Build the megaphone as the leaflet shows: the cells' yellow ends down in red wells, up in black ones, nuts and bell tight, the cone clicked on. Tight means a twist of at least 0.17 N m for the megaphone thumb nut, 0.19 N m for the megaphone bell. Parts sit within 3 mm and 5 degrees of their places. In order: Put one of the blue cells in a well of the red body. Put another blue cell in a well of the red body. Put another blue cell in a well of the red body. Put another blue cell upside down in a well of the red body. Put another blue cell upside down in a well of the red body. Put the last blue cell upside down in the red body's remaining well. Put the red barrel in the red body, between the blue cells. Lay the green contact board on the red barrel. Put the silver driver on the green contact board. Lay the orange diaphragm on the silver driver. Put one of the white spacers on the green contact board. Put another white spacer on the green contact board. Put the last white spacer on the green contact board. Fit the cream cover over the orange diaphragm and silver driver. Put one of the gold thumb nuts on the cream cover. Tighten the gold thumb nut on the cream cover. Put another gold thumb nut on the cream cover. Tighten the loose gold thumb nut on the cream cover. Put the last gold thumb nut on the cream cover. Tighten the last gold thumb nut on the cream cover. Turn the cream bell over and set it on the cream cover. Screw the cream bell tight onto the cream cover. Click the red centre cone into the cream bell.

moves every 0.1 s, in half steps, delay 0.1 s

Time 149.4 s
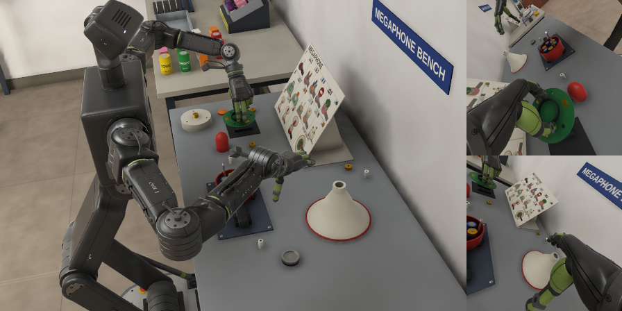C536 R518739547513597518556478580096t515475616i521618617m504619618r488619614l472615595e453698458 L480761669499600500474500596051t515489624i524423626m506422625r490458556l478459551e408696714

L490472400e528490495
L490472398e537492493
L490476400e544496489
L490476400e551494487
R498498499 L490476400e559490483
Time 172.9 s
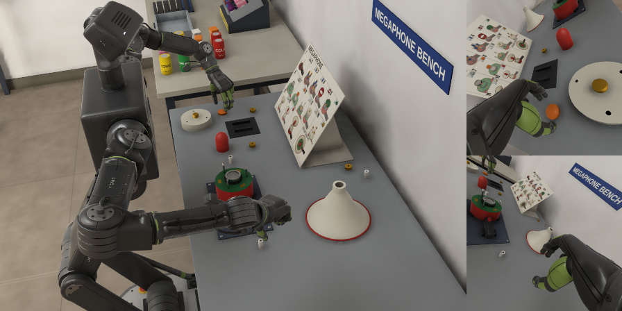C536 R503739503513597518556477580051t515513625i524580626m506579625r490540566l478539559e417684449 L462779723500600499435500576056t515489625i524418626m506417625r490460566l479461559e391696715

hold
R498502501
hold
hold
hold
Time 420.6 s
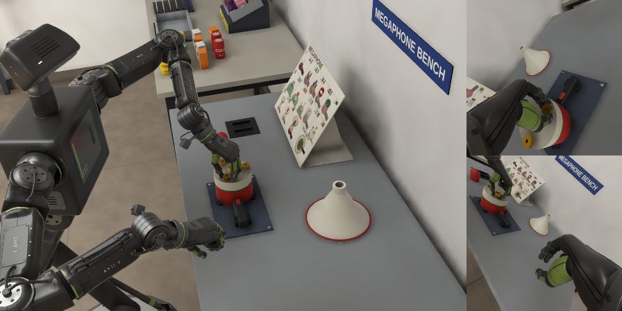C536 R464739486517597514576478561019t515530624i524564625m506564625r490540566l479539559e377703420 L472761584499600502411498546015t515471624i523440626m507442625r491460560l479461554e428681663

L493502502498562499500e492466500
L493502502498550499500l500499498
L495502503498546499500r499499499e505478489
L495502503500544500500e501510502
L495502503500546500500e498542514
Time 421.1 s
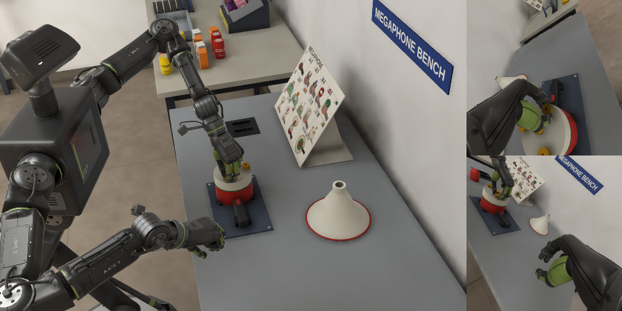C536 R464739486518597514576478561019t515530624i524564625m506564625r490540566l479539559e377703420 L472761584499600501446499584015t515471624i524441626m507441625r490459557l479459552e427676662

L495502503500548500500r500499499l500499499
L495502505500552500500
L495502505499564502500
L495502505498576501500
L495502505498588499500
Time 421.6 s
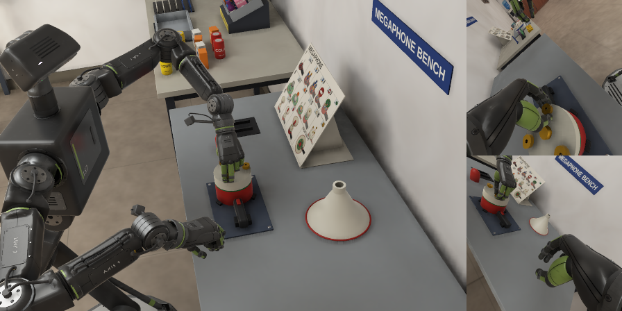C536 R464739486518597514576478561019t515530624i524564625m506564625r490540566l479539559e377703420 L471761584498600501494499600015t515471624i524441626m507441625r490458556l478458551e430688662

L495502505500600500500e548526445
L496502507500608500500
L496502507498610499500e555512420
L496502507500610500500t505474491r500499500e550504416
L498502508500608500500e544502415
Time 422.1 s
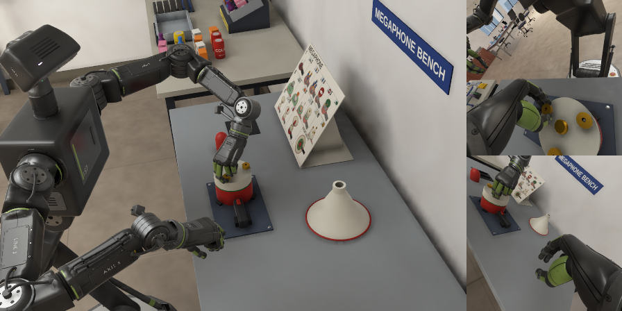C536 R464739486518597514576478561019t515530624i524564625m506564625r490540566l479539559e377703420 L471761584499600500578501563015t514471624i524441626m507441625r490458556l478458551e443693644

L498502508500610500500e537502417
L500502508500610500500e529500423
L500502506500606500500t506473490e523496432
L500500506500598500500
L500500506501582498500
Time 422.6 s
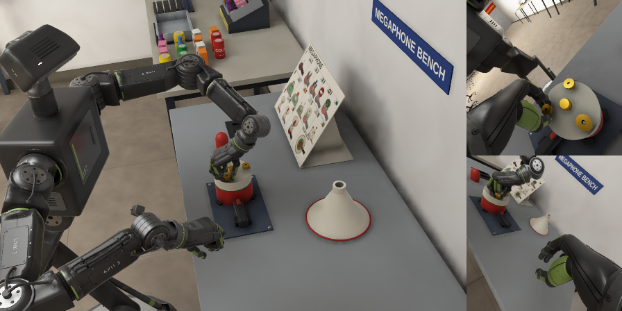C536 R464739486518597514576478561019t515530624i524564625m506564625r490540566l479539559e377703420 L470761584498600500595502470015t514472624i524442626m507441625r490457556l478458551e450692627

L502502507501562498500e504486476
L503500505500542500500
L501500504
hold
hold
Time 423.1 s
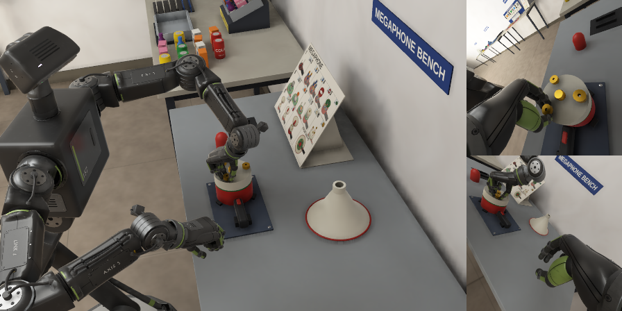C536 R464738486518597514576478561019t515530624i524564625m506564625r490540566l479539559e377704420 L470761585498600500575502434015t515472624i524442626m507442625r490457556l478458551e450690623

hold
L501500504501494498500t503484496i498509497m499507497
L501498504501484498500t500499500i500501500m500501500
L501496502500462500500t500502500i500498500m500498500
L501494502500438500500t501503500i500496500m501496500
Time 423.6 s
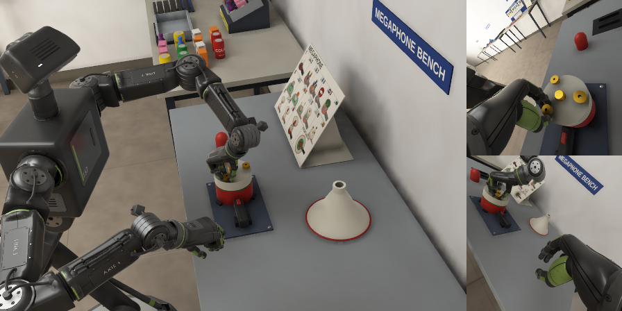C536 R464739486518597514576478561019t515530624i524564625m506564625r490540566l479539559e377704420 L471760585498600501581502441017t513473624i525441626m506441625r490457556l478458551e450691624

L499496502501412498500t502507499i501488499m500491499r500501502l500501501e491508535
L498496501501396498500t501506500i500488499m500491499r500503503l500501503
Re502500501 L498496499500388500500t501500500i499494499r500503504l501502506e478506565
L498498499498386499500m500498500r500501506
L498498501498386499500t500497500i499502500e460498585
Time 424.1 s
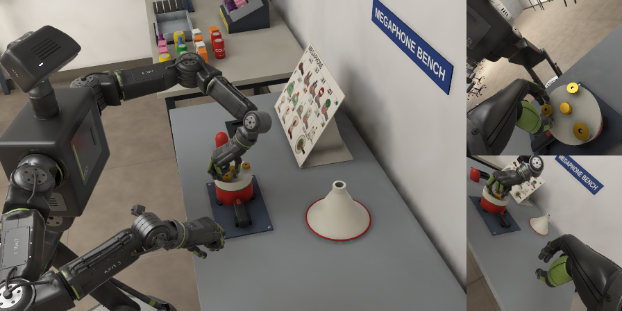C536 R464739486517597514576478561019t515530624i524564625m506564625r490540566l479539559e377703420 L471760584498600501597501526033t515478624i524429625m507430625r490460560l479460555e445693639

L498498501500384500500r500500502l500500502
L499496502500384500500r500500502l500500502e445490587
L500496500499388498500r500500502
L498498499499394498500l500500502e448476562
L498498499499404498500r500500501
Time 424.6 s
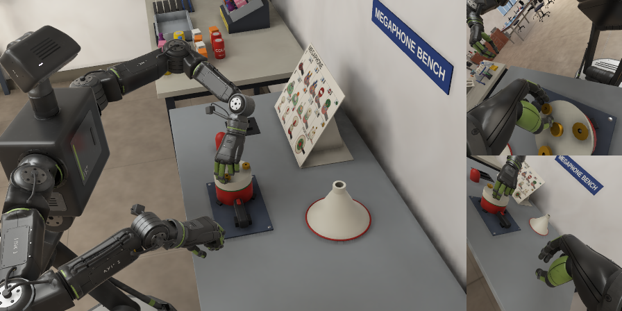C536 R464739486518597514576478561019t515530624i524564625m506564625r490540566l479539559e377703420 L471760585498600501525499597030t515476624i524431625m507430625r490460565l479461559e431689660

L498494499499418498500
L498496499498436499500
L498498499500446500500e492456498
L498498499500450500500
L496498499500452500500e497476497
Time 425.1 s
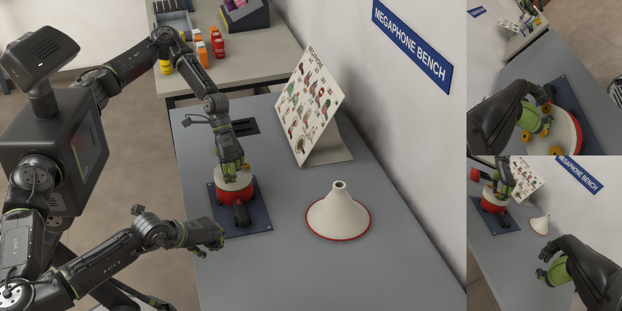C536 R464739486517597514576478561019t515530624i524564625m506564625r490540566l479539559e377704420 L471760585499600501460499591030t515476624i524431625m507430625r490460566l478461560e426678663

L496498499499452502500e496510505
L498498501500452500500e494532513
L499498502501448498500e496546514
L501498502502430501500e504564507
L501498502502414501500
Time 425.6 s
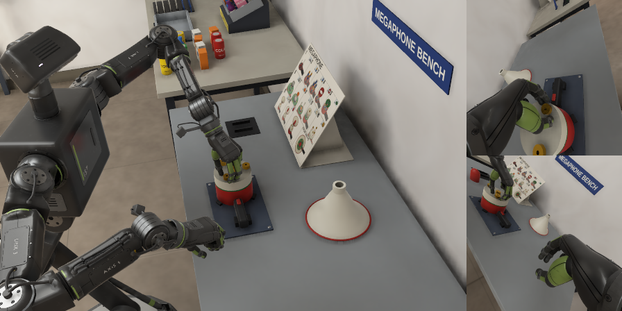C536 R464739486518597514576478561019t515530624i524564625m506564625r490540566l479539559e377704420 L471760584498600501422498563030t515476624i524431625m507430625r490460566l478461560e425687666

L501498502501400498500
L500496500501392498500
L498498499502386499500e571512414
L500500500504386501500
L498498501504394501500e558512410
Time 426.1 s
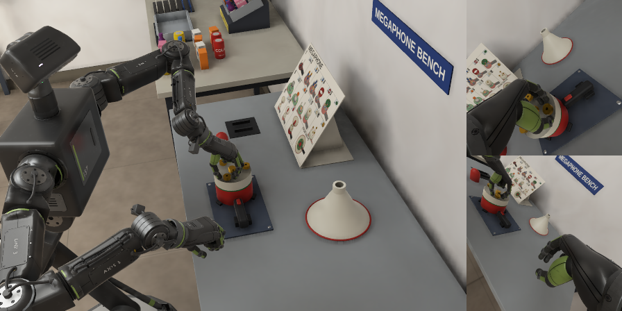C536 R464739486518597514576478561019t515530624i524564625m506564625r490540566l479539559e377704420 L472760585499600500404499471030t515476624i524431625m507430625r490460566l478461560e440693649

Re500502500 L495498503504408501500e542502420
Re500502500 L496498501502428501500e530482436
L495500503502450501500m499500501e519476451
L496500505502472501500
L498500506499488502500
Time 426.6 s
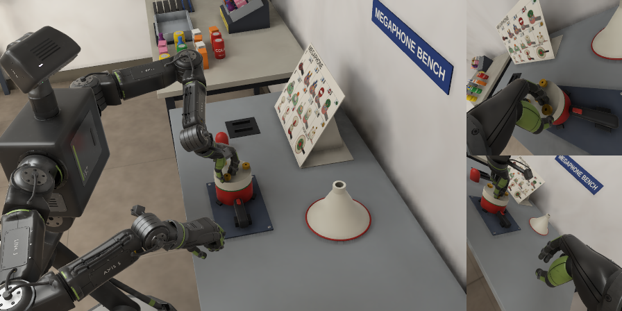C536 R464739486518597514576478561019t515530624i524564625m506564625r490540566l479539559e377704420 L471760585500600501444501417029t515476624i524431625m507432624r490460566l478461560e447691635

Lm499498501
Lm500497501
Lm500498501
L497504503t500496500i500504500m500503501e501494496
L497508503500500500500e502500494
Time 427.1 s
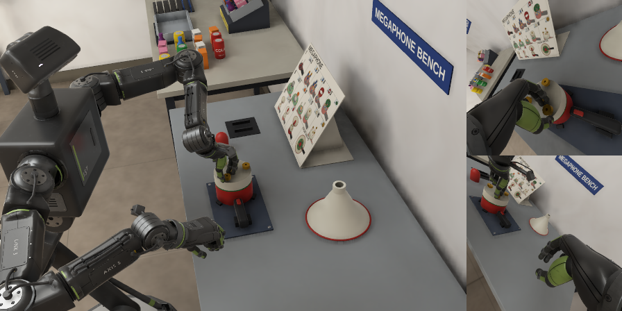C536 R464739486518597514576478561019t515530624i524564625m506564625r490540566l479539559e377704420 L471760585499600501447500415028t515476624i524431625m506434625r490460566l478461560e447690635

L498510501t500496500i500504500m500504500e502504494
L498508501500502500500t500501500i500504500m500504500
Li500504500
Li500504500m500504500
L496508499498514501500i500504500m500504500
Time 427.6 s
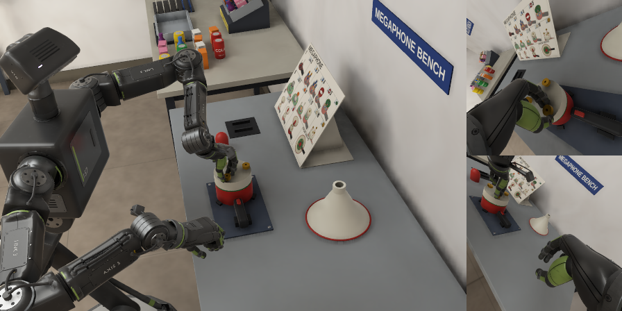C536 R464739486518597514576478561019t515530624i524564625m506564625r490540566l479539559e377704420 L471760585500600502447502415021t515475624i524438625m506439625r490460566l478461560e447690634

L498506501498536501500i500504500m500498501
L498504501498560501500t500494499i500502499m501500500
L498504499498584501500t501483496i499507497m500504498r500500498l500500498e472486557
L501504498497602503500t502474492i498512495m500508496r500500497l501500497
L499502498497610503500t503473491i497513495m499511495e447484589
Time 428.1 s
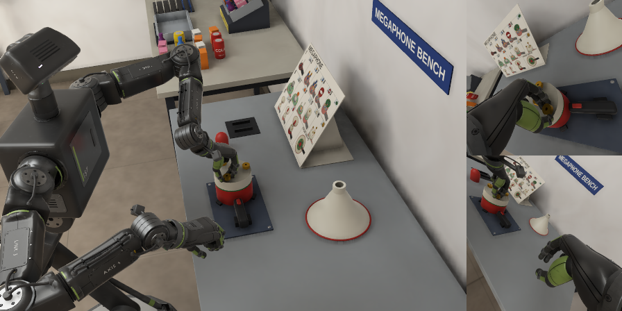C536 R464739486518597514576478561019t515530624i524564625m506564625r490540566l479539559e377705420 L471761585500600502413501451016t515472624i524440625m506443624r490460565l478461559e441687646

L496502499498616501500t503473491i497514496m499512495r500500497l501499497
L496502499498616499500i497514495r500500497e434490582
L494502498498604499500t502473490l500500498
L494502500498586499500r500500497l500500498e464478532
L492504500498576501500
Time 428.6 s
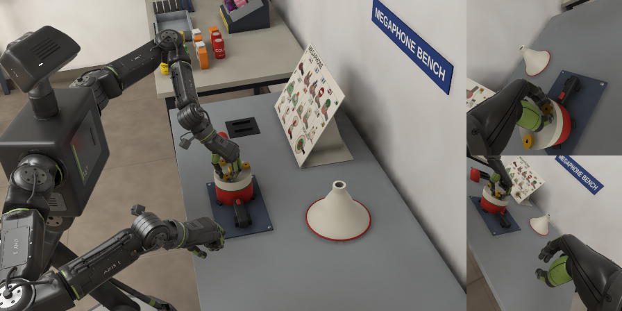C536 R464739486517597514576478561019t515530624i524564625m506564625r490540566l479539559e377704420 L472761585499600502411499546014t516471624i523440625m505444624r491460560l479460555e427683663

L492504500498568501500t500474490r500499497l500499498e496460493
L494502500498556501500e504460485
L494502500500548500500e505482491
L496502501500546500500r499499499l500499499e504518501
L495502503500548500500e501548511
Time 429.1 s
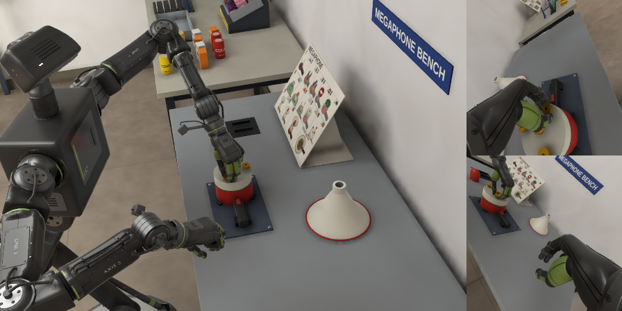C536 R464739486517597514576478561019t515530624i524564625m506564625r490540566l479539559e377704420 L472761584499600501448499585014t516471624i523439625m505444624r491459557l479459552e427677663

L495502503500556500500e500572516
L495502503500564500500r500498499l500500499e507576506
L493502502500568500500e514564494
L493502502499578502500
L493502502499586502500
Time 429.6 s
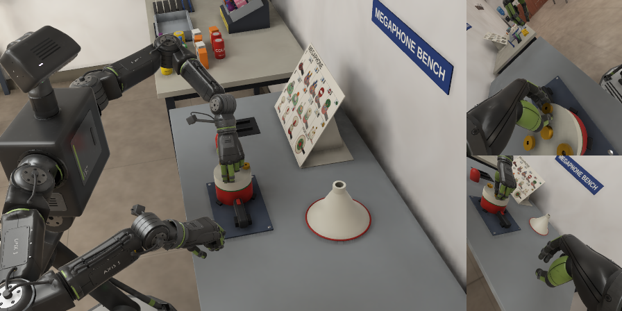C536 R464739486517597514576478561019t515530624i524564625m506564625r490540566l479539559e377703420 L472761584499600501501499600014t516470624i523438625m505444624r490457556l478458551e430693662

L491502504498576501500t500474491i498519494m501512494
L488500505498556501500
L490500506500530500500
L490502508502512501500
L492502508
